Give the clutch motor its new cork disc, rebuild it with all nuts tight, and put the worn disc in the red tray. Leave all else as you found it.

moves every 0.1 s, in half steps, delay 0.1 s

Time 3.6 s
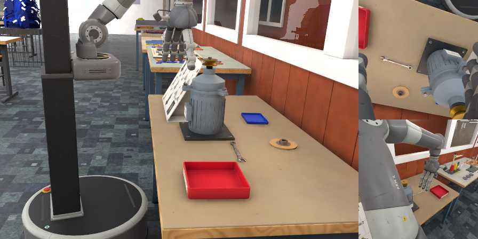C518 R507540545500600500465500594153t500408676i530590678m500590678r470590678e474454637

hold
E509501
E531505
E563510
E596515
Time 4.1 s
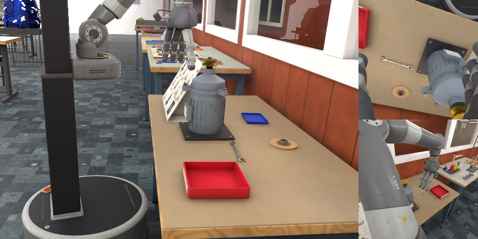C518 R507540545500600500465500594153t500408676i530590678m500590678r470590678e474454637

E622518
E638520
E640521
E630519
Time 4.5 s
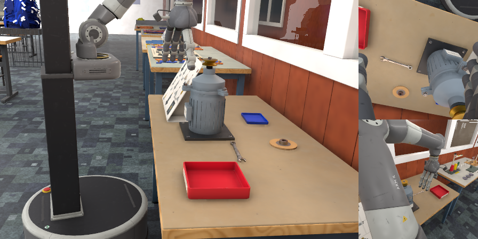C518 R507540545500600500465500594153t500408676i530590678m500590678r470590678e474454637

E607516
E574511
hold
hold
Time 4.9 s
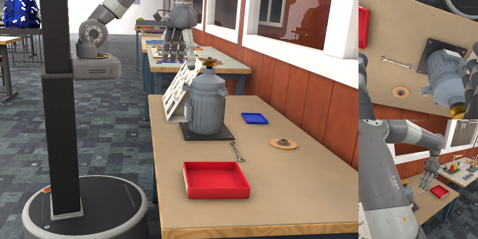C518 R507540545500600500465500594153t500408676i530590678m500590678r470590678e474454637

hold
hold
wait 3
R500496500
R500484500e500484500
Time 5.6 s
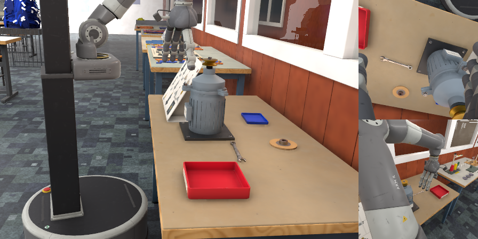C518 R507540545500600500465500594153t500408676i530590678m500590678r470590678e474454637

R500468500e500468500
R500456500e500458500
R500450500e497456500
R500452500e497456500
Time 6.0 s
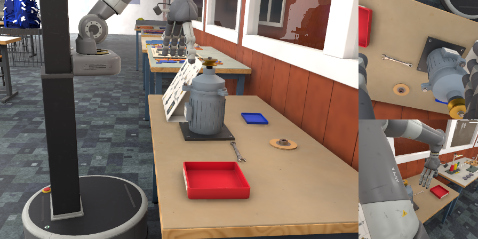C518 R507535545500600500465500594153t500408676i530590678m500590678r470590678e474448637

R499458502e500458500
R500462500e502460501
R500470500e503462500
R500484500e503476500
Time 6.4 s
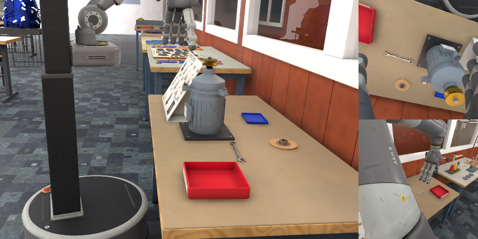C518 R507523545500600500465500594153t500408676i530590678m500590678r470590678e474438637

hold
hold
hold
hold
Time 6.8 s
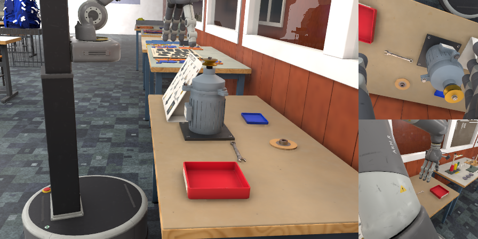C518 R507521545500600500465500594153t500408676i530590678m500590678r470590678e474435637

hold
B500500503
B500500509
B500500517
B500500524
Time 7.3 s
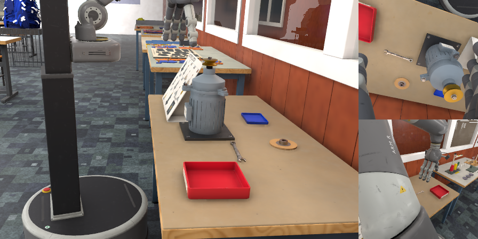C518 R507521546500600500464500593153t500408676i530590678m500590678r470590678e474435638

B500500531
B500500537
R500500503 B500500544
B500500550
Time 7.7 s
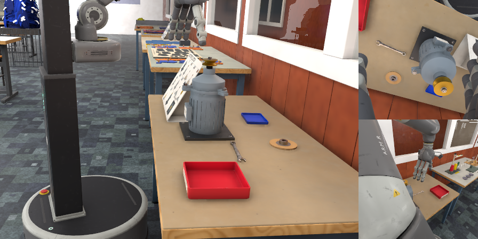C518 R514521557500600500455500589153t500408676i530590678m500590678r470590678e473435645

B500500556
B500500560
B500500565
B500500569
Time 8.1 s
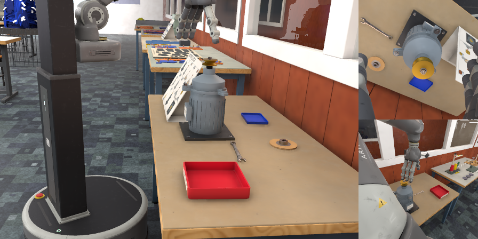C518 R524521578500600500441500581153t500408676i530590678m500590678r470590678e468435658

R501500502 B500500573
B500500577
B500500579
B500500580
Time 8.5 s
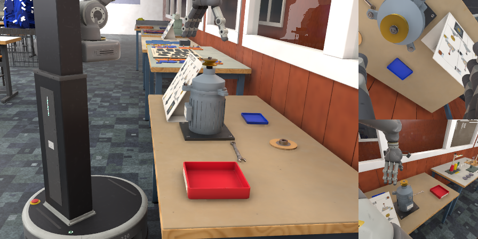C518 R530521604500600500426500568153t500408676i530590678m500590678r470590678e458435673

B500500581
B500500582
B500500582
B500500581
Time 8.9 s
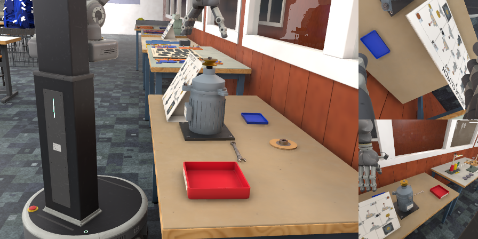C518 R531521637500600500412500547153t500408676i530590678m500590678r470590678e444435687

B500500579
B500500577
B500500574
B500500571
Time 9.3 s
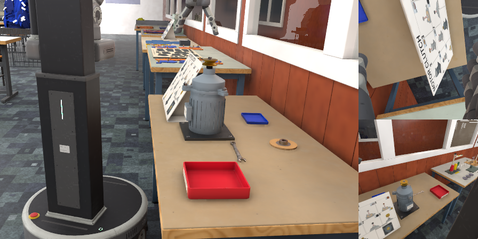C518 R522521674500600500402500521153t500408676i530590678m500590678r470590678e427435696

B500500567
B500500562
B500500556
B500500551
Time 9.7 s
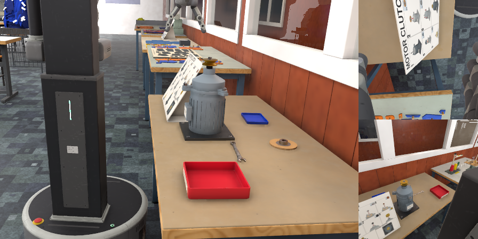C518 R509521699500600500400500500153t500408676i530590678m500590678r470590678e411435701

R501500498 B500500545
B500500539
B500500532
B500500525
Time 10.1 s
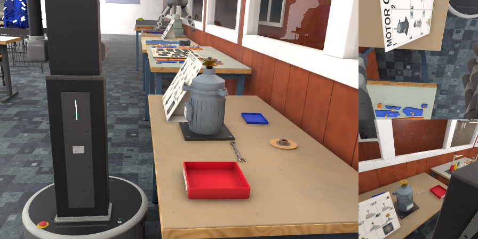C518 R497521714500600500401500486153t500408676i530590678m500590678r470590678e400435702

B500500518
R501498498 B500500511
hold
R503500499 B495500500
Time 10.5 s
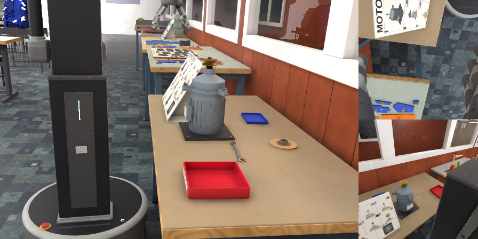C518 R491521720500600500402500480153t500408676i530590678m500590678r470590678e396435702

B487500500
B478500500
B470500499
B462500499
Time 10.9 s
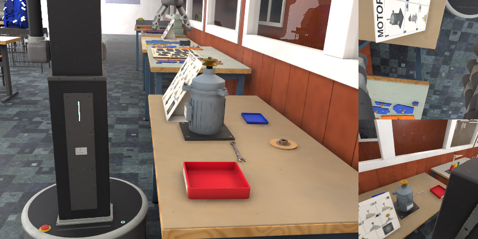C518 R493521715500600500402500480153t500408676i530590678m500590678r470590678e397435697

B455500500
B449500500
B444500499
B439500499
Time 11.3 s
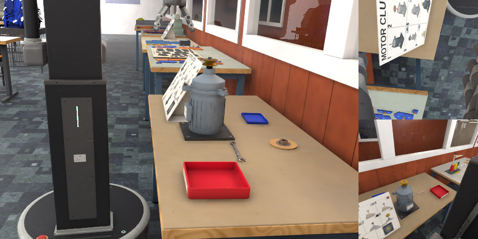C518 R497521695500600500402500480153t500408676i530590678m500590678r470590678e401435678

B435500500
B433500500
B432500500
B432500499
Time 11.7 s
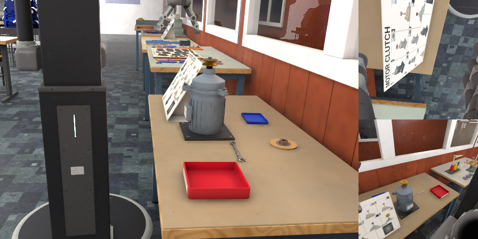C518 R502521667500600500402500480153t500408676i530590678m500590678r470590678e407435650

B433500499
B435500499
B437500500
B441500500
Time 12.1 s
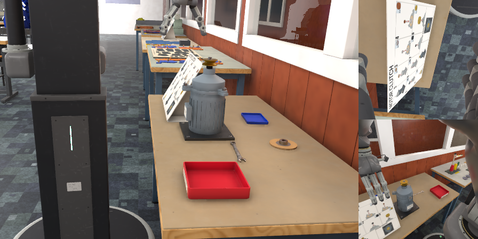C518 R509521638500600500402500480153t500408676i530590678m500590678r470590678e413435621

B447500500
R499500502 B453500499
B460500500
B467500500
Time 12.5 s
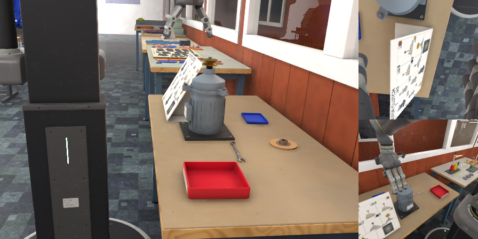C518 R513521616500600500402500480153t500408676i530590678m500590678r470590678e417435597

B474500500
B482500500
B491500500
B498500497
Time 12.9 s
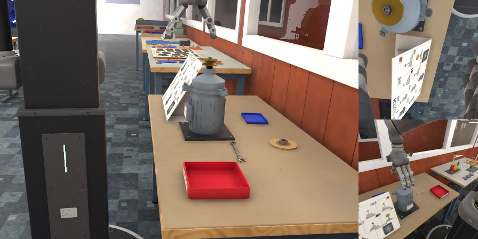C518 R516521602500600500402500480153t500408676i530590678m500590678r470590678e420435585

B501500491
B501500483
B500500474
R501500498 B500500465
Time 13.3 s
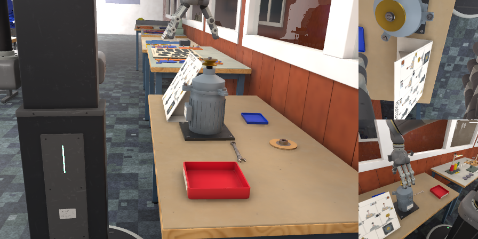C518 R518521599500600500401500483153t500408676i530590678m500590678r470590678e422435585

R501500498 B500500458
B500500451
R501500498 B500500444
B500500438
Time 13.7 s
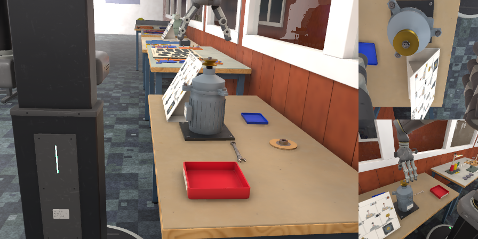C518 R529521586500600500400500496153t500408676i530590678m500590678r470590678e432435584

B500500433
B500500429
B500500425
R500500498 B500500423
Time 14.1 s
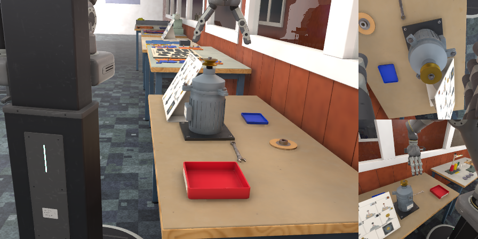C518 R542521565500600500401500513153t500408676i530590678m500590678r470590678e448435580

B500500421
B500500420
B500500420
B500500421
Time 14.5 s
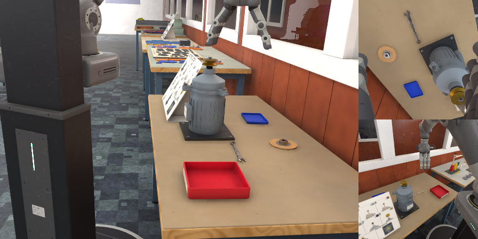C518 R553521530500600500408500540153t500408676i530590678m500590678r470590678e465435571

B500500423
B500500426
B500500430
B500500435
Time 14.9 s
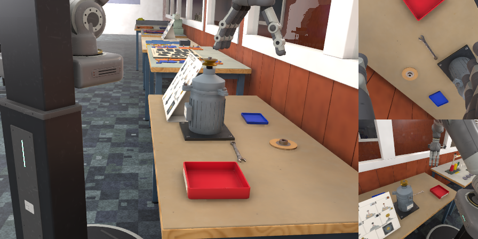C518 R555521498500600500420500560153t500408676i530590678m500590678r470590678e479435559

B500500440
B500500446
B500500453
R501500502 B500500460
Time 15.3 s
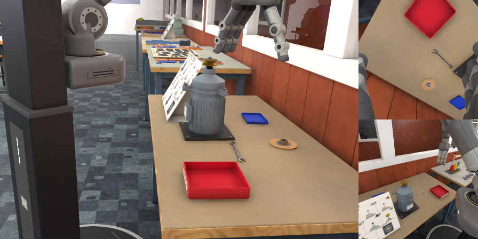C518 R551521473500600500433500574153t500408676i530590678m500590678r470590678e488435547

B500500468
B500500476
R500498503 B500500485
B500500493
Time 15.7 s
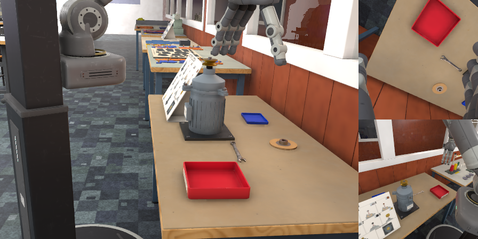C518 R547521460500600500441500581153t500408676i530590678m500590678r470590678e492435540

hold
hold
hold
E487500
E460499
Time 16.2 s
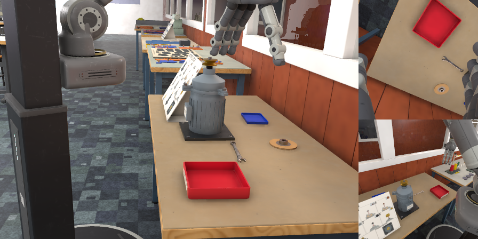C518 R546521458500600500442500582153t500408676i530590678m500590678r470590678e492435539

E426497
E396495
E378495
E375495
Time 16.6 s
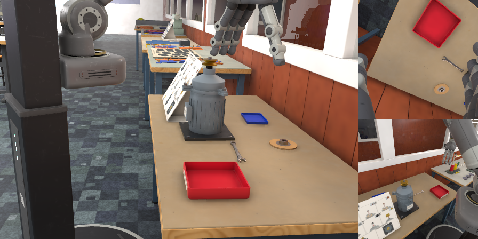C518 R547521458500600500442500582153t500408676i530590678m500590678r470590678e492435539

E389495
E417496
E452498
hold
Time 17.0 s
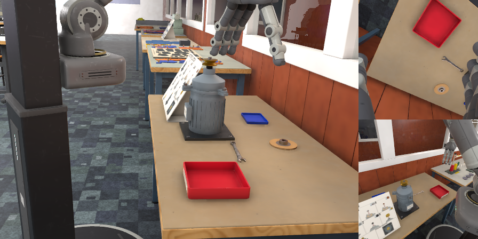C518 R547521458500600500442500582153t500408676i530590678m500590678r470590678e492435539

hold
hold
hold
hold
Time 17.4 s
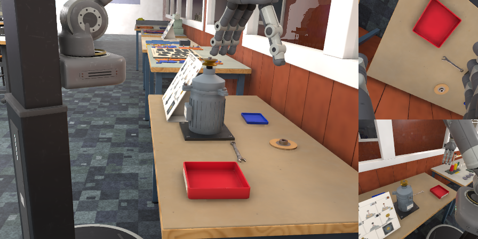C518 R547521458500600500442500582153t500408676i530591678m500590678r470591678e492435539

hold
Ri500501500r500501500
Ri500508497r500508497
Ri500517491r500517491
Ri500528483r500528483
Ri500524485r500524485
Ri500518487r500518487
Ri500509492r500509492
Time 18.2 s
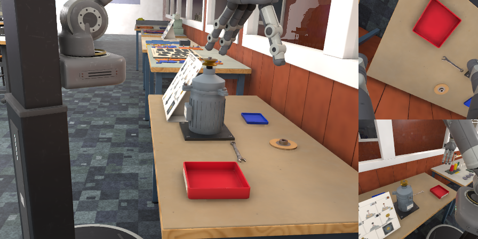C518 R547521458500600500442500582153t500407676i530616664m500590678r470616664e492435539

hold
hold
R503512514500484500500t500506500m500494500
R507524533500468500500t500512500m500488500
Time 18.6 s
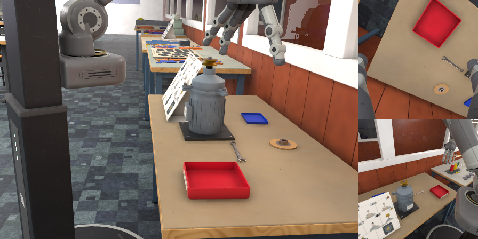C518 R547521458500600500442500582153t500407676i530624657m500590678r470624657e492435539

R509534549500454500500m500489500
R511542557500442500500t500510499m500490499
R512544559500434500500t500508499m500490499
R513542557500432500500t500507500m500489500
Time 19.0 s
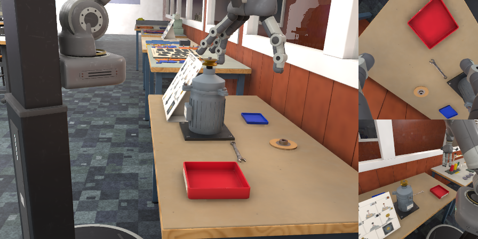C518 R548527466500600500422500562137t500418676i530625657m500578679r470625657e488433541

R511542557500430500500t500507500m500488500
R511542557500430500500t500507500m500488500
R511540555500432500500t500507500m500488500
R511538553500432500500t500508500m500488500
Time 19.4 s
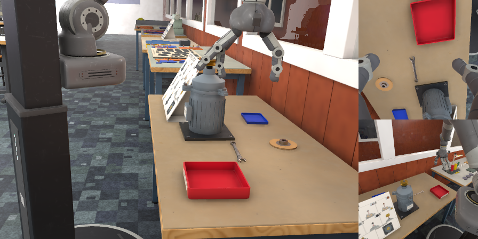C518 R551538481500600500400500506113t500428676i530625656m500563678r470625656e484430542

R511538551502432500500t500508500m500488500
R511538551502432498500t500509500m500488497
R509536551500432498500t500509499m500488491
R509536551500430500500t500510499m500487485
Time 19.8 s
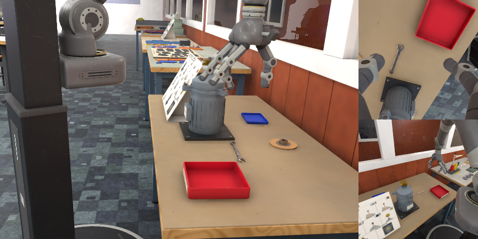C518 R554547493500600500411500454090t500436676i530625656m500549677r470625656e483429540

R509536549500430500500t500510500m500488485
R511536549500432500500t500510500m500489490
R509536549502432498500t500511495m500490496
R509538549502432498500t500512490m500494499
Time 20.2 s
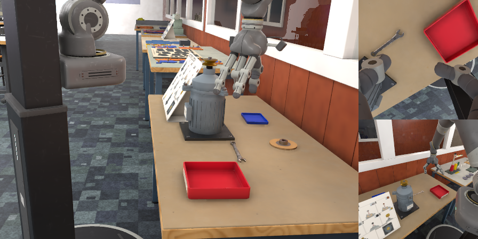C518 R556555504499600500448499414063t500446676i530625656m500533661r470625656e484429540

R510536547500432500500t500512486m500495500
R509536549500430500500t500513486m500495500
R509536551500430500500t500511490
R511536551500432498500t500508495
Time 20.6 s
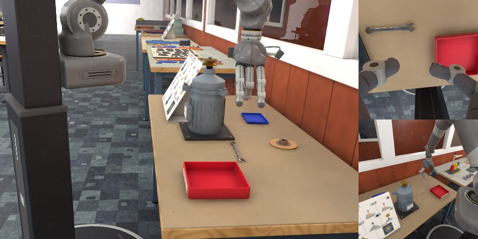C518 R558564515499600500500500400040t500462663i530625656m500525660r470625656e487431539

R511538551502432498500t500506499
R509540551502432500500t500505501
R511540551500432500500t500503501
R511540553500432498500t500504499i500499502m500496498r500499502
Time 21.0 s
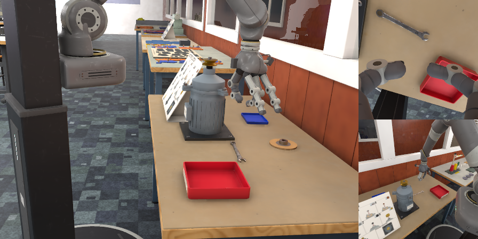C518 R560571525500600500546500411030t500470657i530625656m500523660r470625656e491434539

R511540555500432498500t500503500i500500501m500499500r500500501
R511544555500432500500t500502499i500499501m500497499r500499501
R511550555502432500500t500504499i500494505m500494498r500494505
R511552553502432500500t500501500i500500499m500502501r500500499
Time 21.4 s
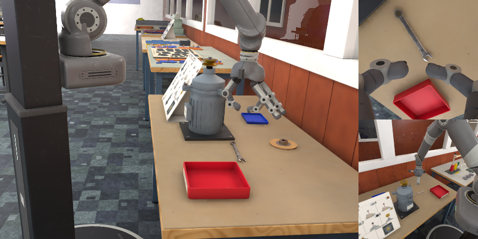C518 R563582539500600499588500453024t500474658i530625657m500521659r470625657e497439540

R510550543500440498500i500503497m500503501r500503497
R505550535500452498500i500503497r500503497
R504552518502470500500i500503497r500503497
R502554504502486500500
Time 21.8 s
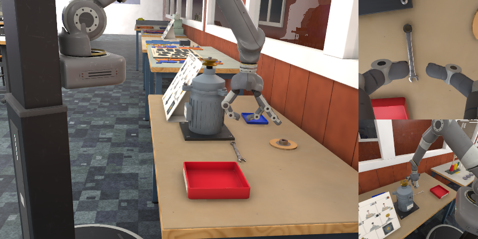C518 R565593549500600500600500498023t500475658i530618662m500522660r470618662e504447541

R500552500500494498500i500504496r500504496
R498544500i500505496r500505496
R500526502
hold
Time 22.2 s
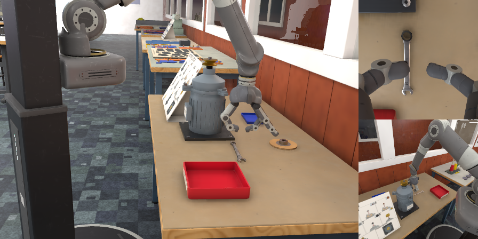C518 R565605550500600500600500505024t500475658i530616664m500522660r470616664e509454542

Ri500505496r500505496
Ri500505496r500505496
R498500496
R494504477
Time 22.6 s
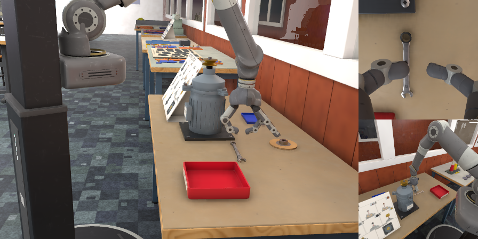C518 R565606550500600500600500505024t500475658i530622659m500522660r470622659e510455542

R490510455i500502498r500502498
R488518437
R487524428
R486530438
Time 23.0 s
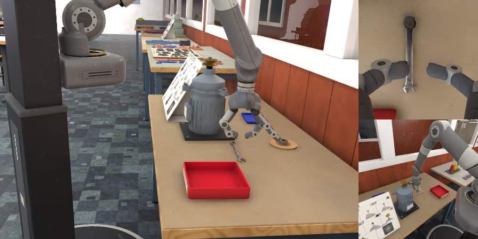C518 R564607543500600500600500505024t500475658i530623659m500522660r470623659e511455536

R490534457500498502500
R494536477
R497532490500500500500
R499526494
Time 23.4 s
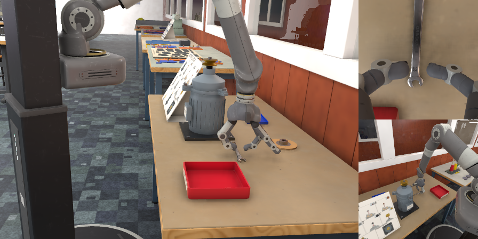C518 R561616531499600500600501506024t500475658i530623659m500522660r470623659e515459530

R500516498
R500508500
hold
hold
